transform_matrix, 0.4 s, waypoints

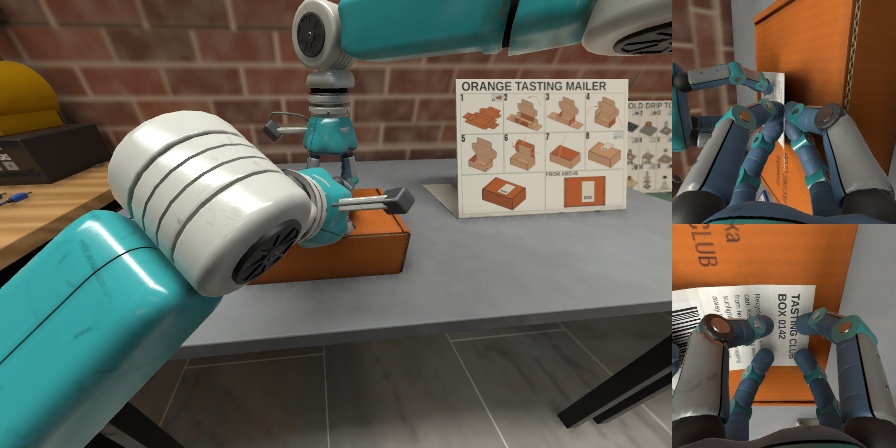R 532 10 874, 0 0 -100, 78 -63 0, 29, tips 0 -20 123, 21 0 123, 0 22 123, -21 0 123. L 446 2 888, 84 -26 -48, -50 -73 -47, 2, tips 0 7 123, 6 0 123, 0 -8 122, -7 0 123. Base. Head 0 33. Camera 165 0 1045, 84 0 -54, 0 -100 0
right matrix: 0.625 0.781 0.000 0.532 0.781 -0.625 -0.003 0.010 -0.002 0.003 -1.000 0.874; gripper: 0.029; thumb: 0.000 -0.020 0.123; index: 0.021 0.000 0.123; middle: 0.000 0.022 0.123; ring: -0.021 0.000 0.123
left matrix: 0.222 -0.496 0.839 0.446 -0.635 -0.727 -0.262 0.002 0.740 -0.475 -0.476 0.888; gripper: 0.002; thumb: 0.000 0.007 0.123; index: 0.006 0.000 0.123; middle: 0.000 -0.008 0.122; ring: -0.007 0.000 0.123
base: 0.000 0.000 0.000
head: 0.001 0.574

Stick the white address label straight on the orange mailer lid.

right matrix: 0.626 0.780 -0.003 0.531 0.780 -0.626 -0.006 0.009 -0.007 0.001 -1.000 0.867; gripper: 0.032; thumb: 0.000 -0.024 0.124; index: 0.023 0.000 0.124; ring: -0.023 0.000 0.124
left matrix: 0.434 -0.616 0.658 0.457 -0.612 -0.737 -0.287 0.003 0.662 -0.278 -0.696 0.894; gripper: 0.014; thumb: 0.000 0.015 0.123; index: 0.015 0.000 0.123; middle: 0.000 -0.015 0.122; ring: -0.015 0.000 0.123
head: -0.001 0.574
